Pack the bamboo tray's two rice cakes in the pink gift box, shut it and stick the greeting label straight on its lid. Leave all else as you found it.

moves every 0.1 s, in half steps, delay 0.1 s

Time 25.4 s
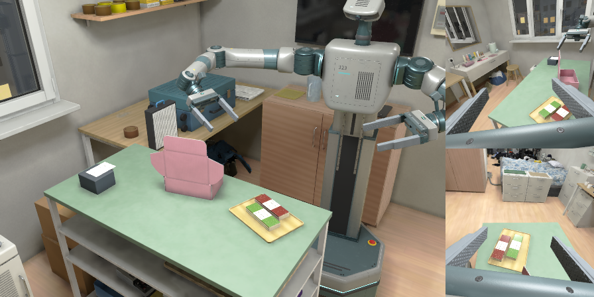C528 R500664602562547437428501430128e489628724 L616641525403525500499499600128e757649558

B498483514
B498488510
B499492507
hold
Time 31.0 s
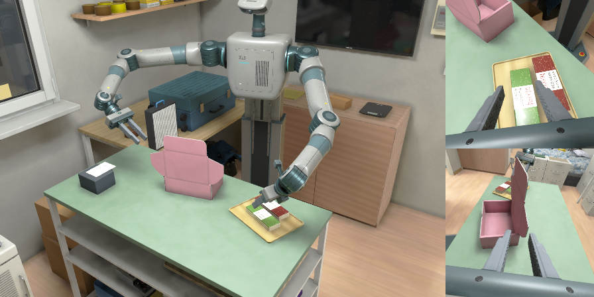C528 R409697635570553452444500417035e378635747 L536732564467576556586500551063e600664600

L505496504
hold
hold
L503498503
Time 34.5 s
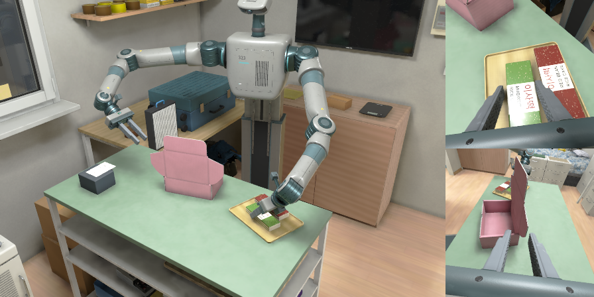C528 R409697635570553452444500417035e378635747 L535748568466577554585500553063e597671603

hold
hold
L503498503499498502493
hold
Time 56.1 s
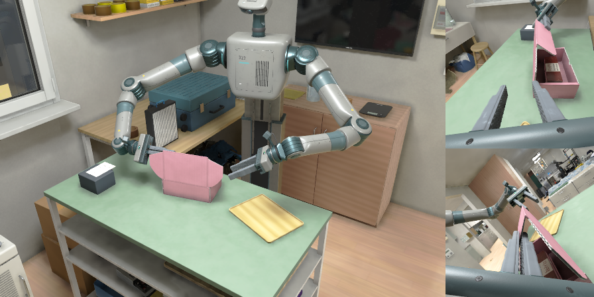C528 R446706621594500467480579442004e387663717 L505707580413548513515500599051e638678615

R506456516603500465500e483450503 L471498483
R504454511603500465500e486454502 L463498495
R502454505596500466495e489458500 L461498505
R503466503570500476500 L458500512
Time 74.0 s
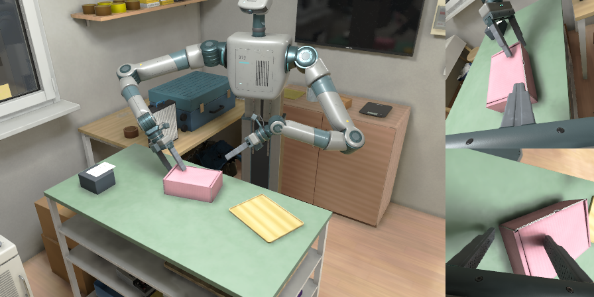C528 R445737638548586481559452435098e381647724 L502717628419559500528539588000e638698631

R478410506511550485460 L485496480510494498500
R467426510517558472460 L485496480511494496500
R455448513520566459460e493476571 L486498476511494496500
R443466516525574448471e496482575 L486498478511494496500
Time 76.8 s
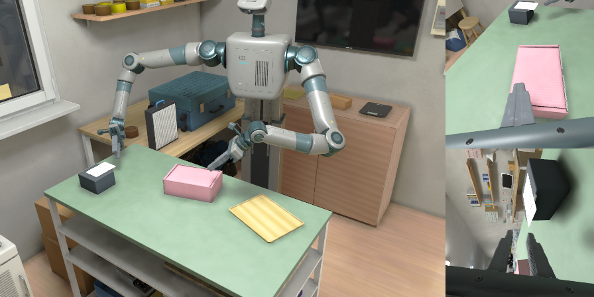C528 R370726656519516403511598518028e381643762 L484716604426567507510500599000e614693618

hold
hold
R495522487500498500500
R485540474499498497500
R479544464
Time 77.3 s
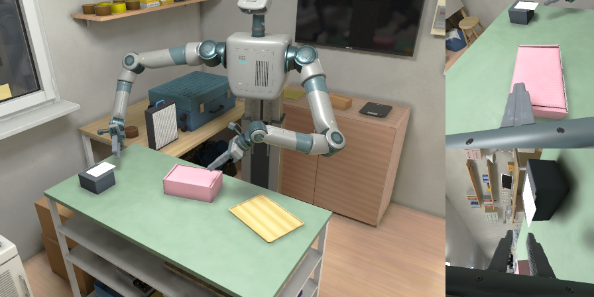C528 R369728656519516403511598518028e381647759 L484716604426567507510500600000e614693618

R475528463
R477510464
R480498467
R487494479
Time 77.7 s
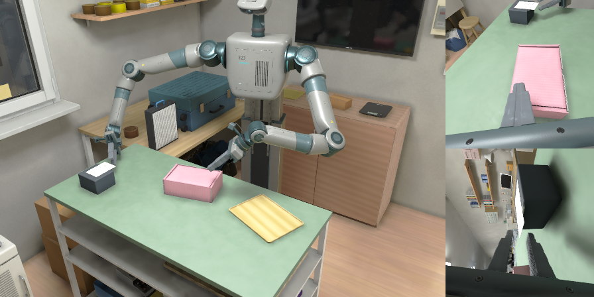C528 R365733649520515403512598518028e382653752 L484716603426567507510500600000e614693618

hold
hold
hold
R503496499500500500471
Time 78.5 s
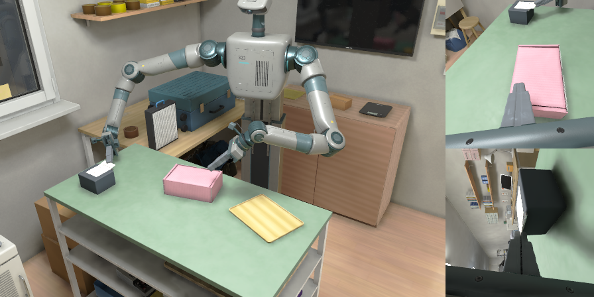C528 R363732647520515403512598518000e382653751 L484716604426567507510500600000e614693618

hold
R505482504
R506464507
R509438509
R512422512
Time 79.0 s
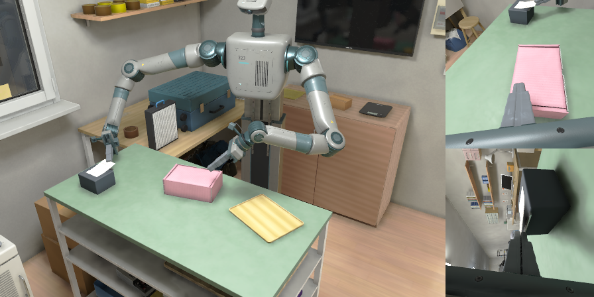C528 R364728647520515403512598518000e381649754 L484716603426567507510500600000e614693618

R528418506
R549428498500496500500
R581450490500494500500
R608472482499490502500
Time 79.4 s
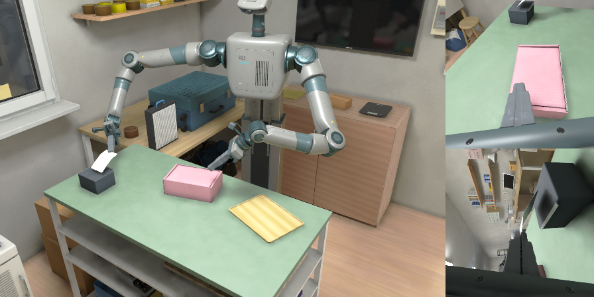C528 R370716647521516403512598518000e381640762 L484716604426567507510500600000e614693618

R627486480497490501500
R634494478498490499500
R637496477498490499500
R639496478500488500500
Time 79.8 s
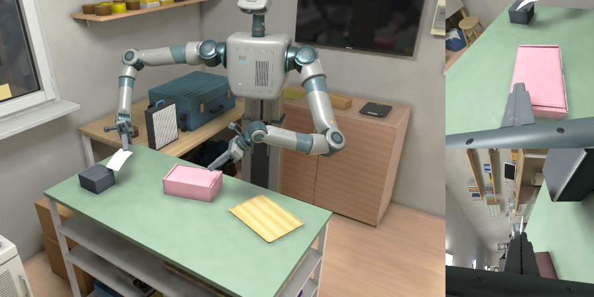C528 R391715643526515405510598518000e381640763 L484716604426567507510500600000e614693618

R639498478500488500500
R639498478500488500500e498520475
R639498478500488500500e498524471
R639498478500488500500e498530464
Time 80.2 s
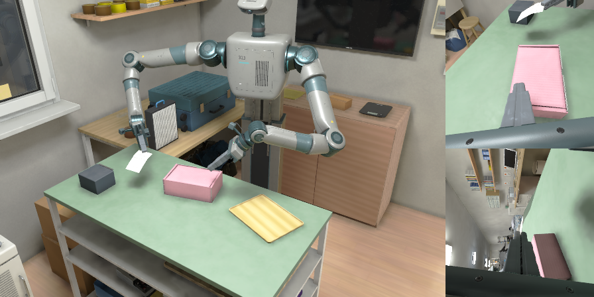C528 R414715639532515406509598519000e381643760 L484716604426567507510500600000e614693618

R639498476500488500500
R638498475500488500500
R639498478500488500500
R639496478500490500500
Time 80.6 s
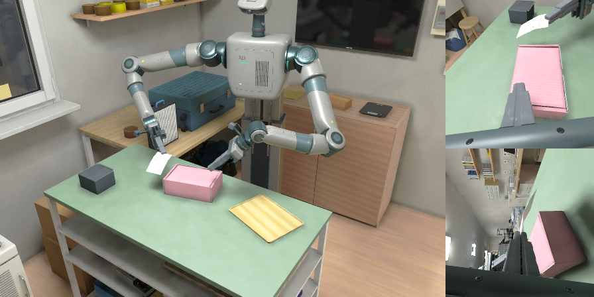C528 R437715635538515409508598519000e381650754 L484716604426567507510500600000e613693618

R639496478500490500500
R636498479500490500500e512560442
R622508482500490500500e513558440
R600522485499492502500
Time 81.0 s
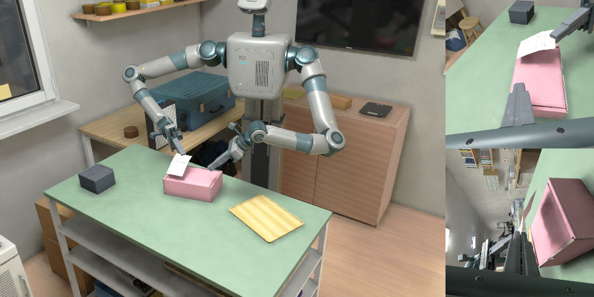C528 R459715631543515411507598520000e383660745 L484716604426567507510500600000e613693618

R568542490499494502500
R537556496
R515560500500498500500
R506554501
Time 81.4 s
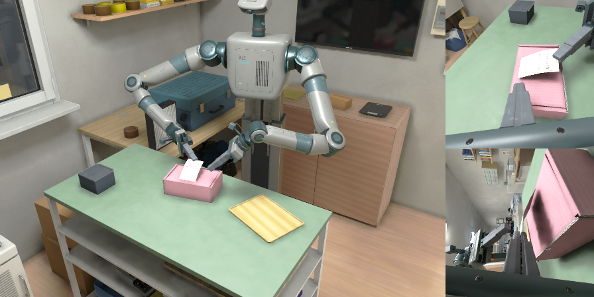C528 R468724630545515412506598520000e386668740 L484716604426567507510500600000e613693618

R504536502
hold
hold
hold
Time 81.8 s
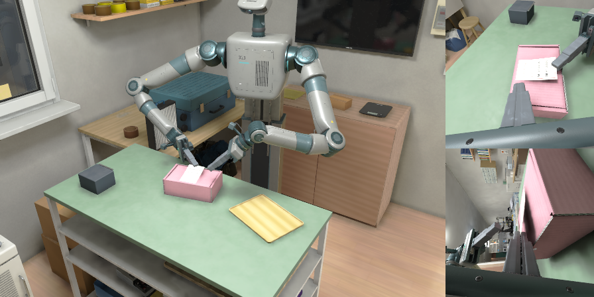C528 R468728630545515412506598520000e387671739 L484716604426567507510500600000e613693618

hold
hold
hold
R500498500
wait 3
L470508509
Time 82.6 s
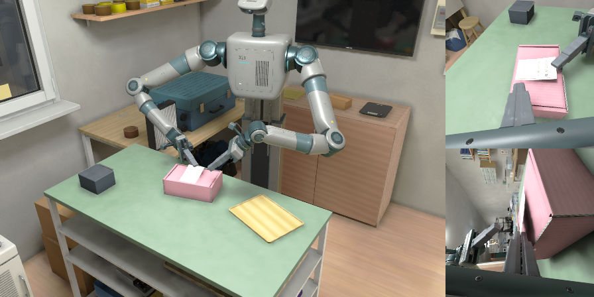C528 R468728630545515412506598520000e387671739 L484716604426567507510500600000e613693618

L437518518500502500500
L412526527
R499498502 L405528526499504502500
L413530525
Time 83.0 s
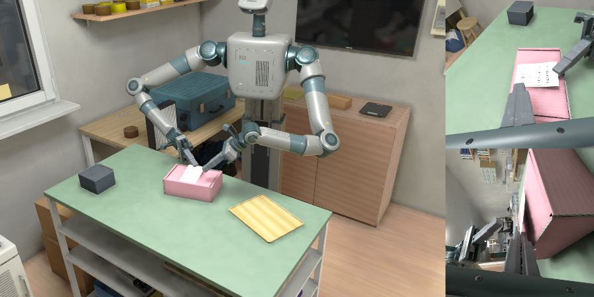C528 R468728630545515412506598520000e387671739 L474719606426567508511500599000e602696618

L425534522499502502500
L452542516
L474546508
L492542503
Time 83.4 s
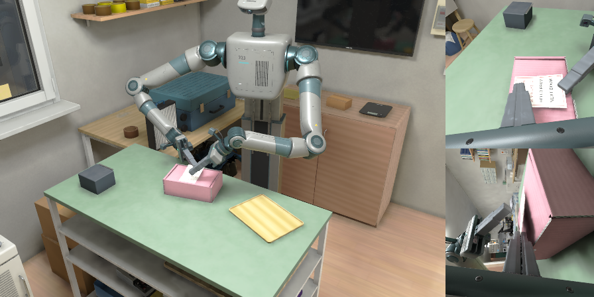C528 R467728630545515412506598520000e387670739 L461725609426567509512500599000e593698621

L499532502
L502518501
hold
hold
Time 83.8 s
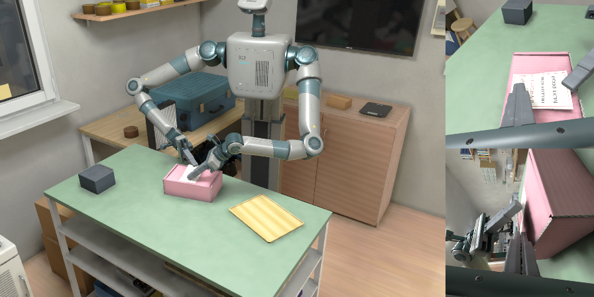C528 R467728630545515412506598520000e387670739 L461730609426566509512500599000e593700622

L504504502
hold
hold
R502496501500500500512
R502492501
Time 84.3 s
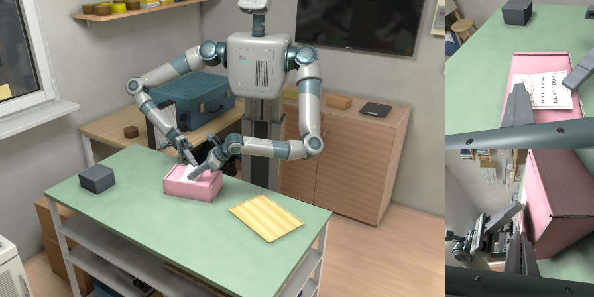C528 R467728630545515412506598520000e387670739 L461730609426566509512500599000e593700622

hold
R503494503
R507494514
R510492526
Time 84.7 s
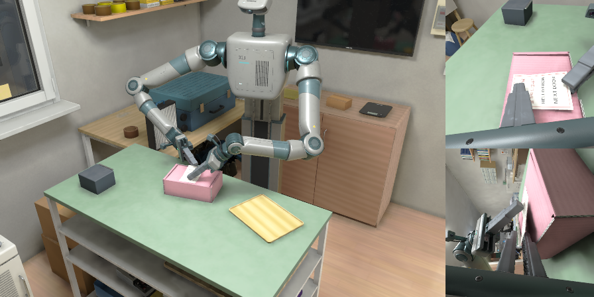C528 R467728630545515412506598520012e387670739 L461730609426566509512500599000e593700622

R505486537
R500480546
R490474552
R484472556
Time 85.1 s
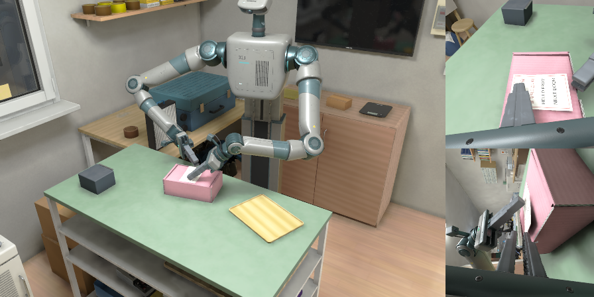C528 R468725636545515412506598520012e386667744 L461730609426566509512500599000e593700622

R486478542
hold
R499494506
hold
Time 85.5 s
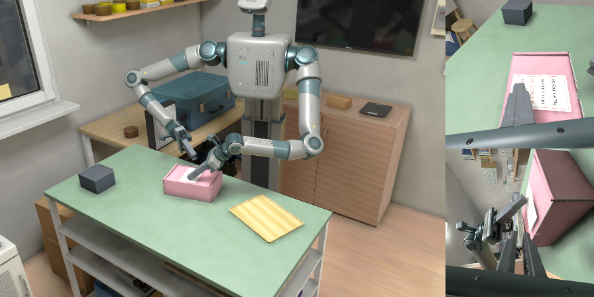C528 R465722643545515412506598520012e384663749 L461730610426566509512500599000e593700622

hold
L505504509
L510504522
L514502532
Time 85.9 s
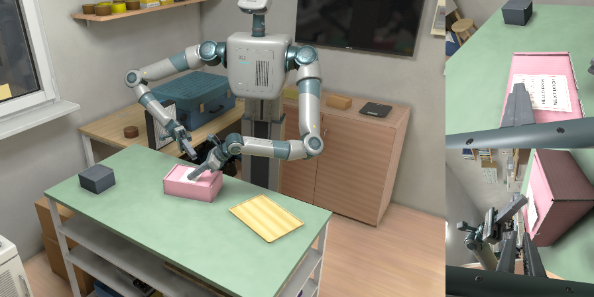C528 R465722642545515412506598520012e384663749 L461730610426566509512500599000e593700623

L518502539
L519502541
L518502543
L518504543
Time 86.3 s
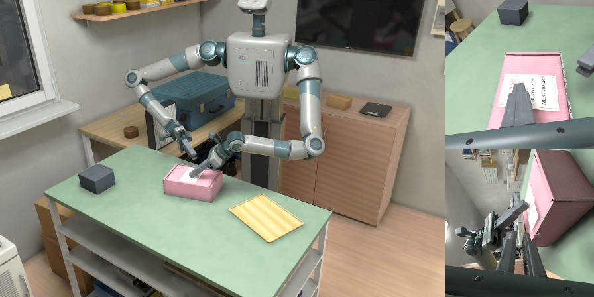C528 R465722642545515412506598520012e384663749 L463730616426566509512500599000e596703625

L516502542
L516502542
L516502542
L516502542
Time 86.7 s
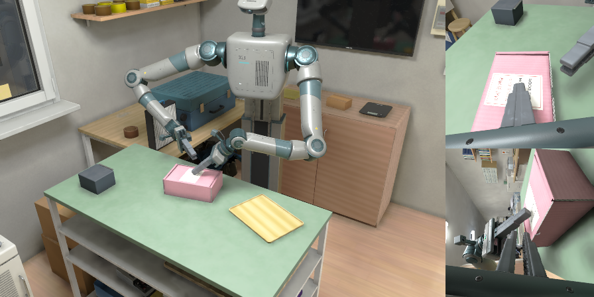C528 R465722642545515412506598520012e384663749 L465731623426566509512500599000e598705627

L516502542
L515502535
hold
hold
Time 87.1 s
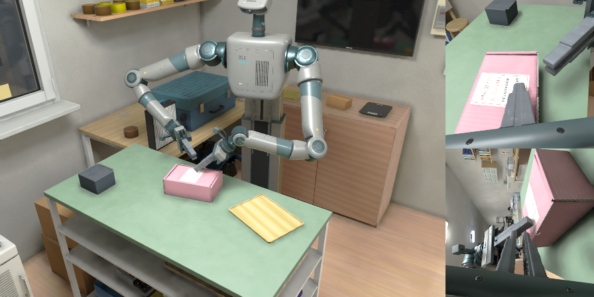C528 R465722642545515412506598520012e384663749 L467731629426566509512500599000e600707630

hold
hold
R491484505 L507470499
R480468511500500500540 L516440498501500498540
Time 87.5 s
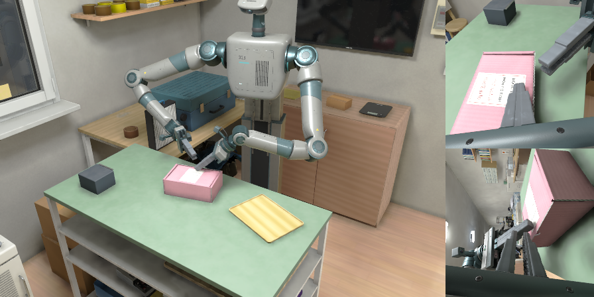C528 R465722643545515412507598520012e384662749 L468731630426567509512500599000e600707629

R466454513500500500540 L543420493500500500540
R460450517499500502537 L574424491500500500540
R450446519 L600434485500500500530
R442442522 L615440483
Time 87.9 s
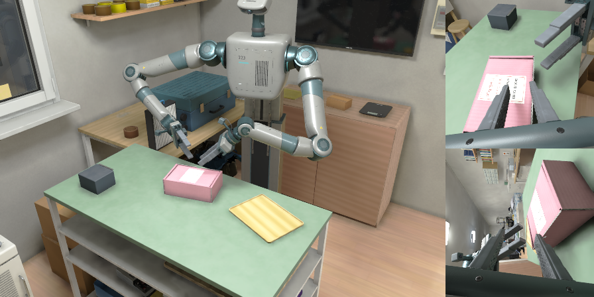C528 R458714645545515412506598520060e382653755 L477718628426567509512500599060e607702625

R435442524 L622442482
R435444524 L615446483
R455460517 L582462488
L544480495
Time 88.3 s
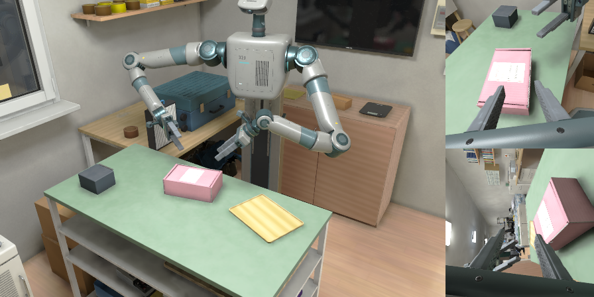C528 R447705649545515412506598520060e381641763 L496709625426567509512500599060e625696623

R494492504 L515492500
hold
hold
hold
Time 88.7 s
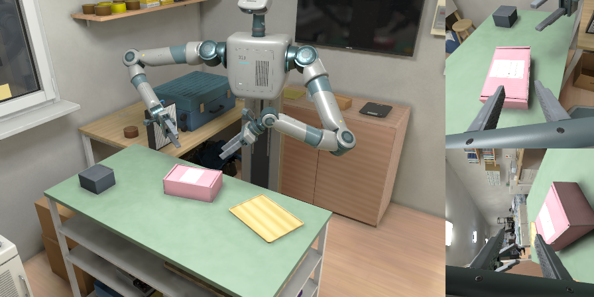C528 R446705649545515412506598520060e382640764 L497709625426567509512500599060e626695623

hold
hold
R504500502 L504498502
hold
R504498502
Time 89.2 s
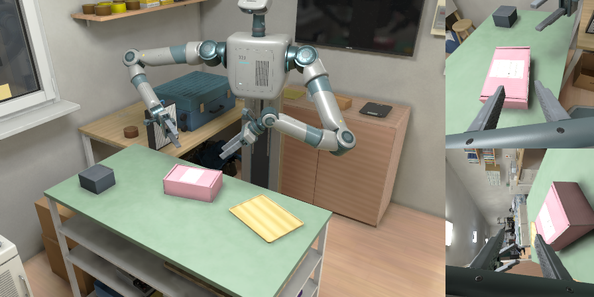C528 R446705649545515412506598520060e382640764 L498709625426567509512500599060e626695623

L504498502
hold
hold
hold
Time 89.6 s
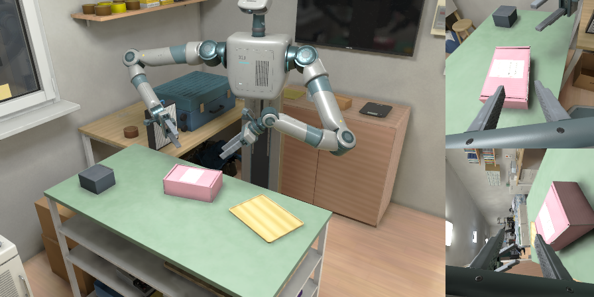C528 R446705649545515412506598520060e382640764 L498709625426567509512500599060e626695623

hold
hold
hold
hold
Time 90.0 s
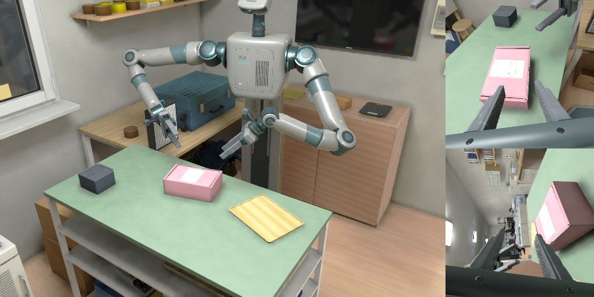C528 R446705649545515412506598520060e382640764 L498709625426567509512500599060e626695623

done
